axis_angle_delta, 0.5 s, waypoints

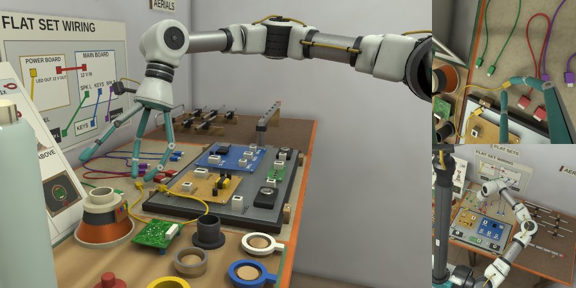R 698 88 772, 9 36 -93, -25 -89 -37, 106, tips 0 -138 177, 17 10 200, -17 10 200. Base. Camera 321 669 1042, 32 -90 -29, -94 -33 1

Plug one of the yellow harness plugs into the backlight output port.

position: -0.2 0.5 1.2; rotation: -0.34 -0.15 0.93 28.6; gripper: 10.5; thumb: 0.0 0.0 0.0; index: 0.0 0.0 0.0; middle: 0.1 0.1 0.0
base: 0.0 0.0 0.0
